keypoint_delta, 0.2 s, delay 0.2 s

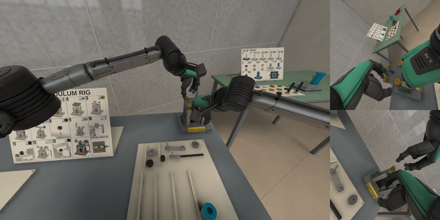R 143 295 356, 19 96 22, -40 -13 91, 36, tips 15 21 125, 24 72 125, 6 72 125, -10 40 66, -22 39 60. L 97 215 436, 1 97 23, -75 16 -64, 35, tips 15 -22 125, 24 -72 126, 6 -72 125, -10 -40 66, -21 -39 59. Base. Head 6 21. Camera 1207, -2 57 82, 100 3 0

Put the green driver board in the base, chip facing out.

R423505459556474530534479529t499500500i500500501m500501500r500500500l500500500 L485490476501495538525488515t500500500i500499500m500500500r500500501l500500500 B500500500
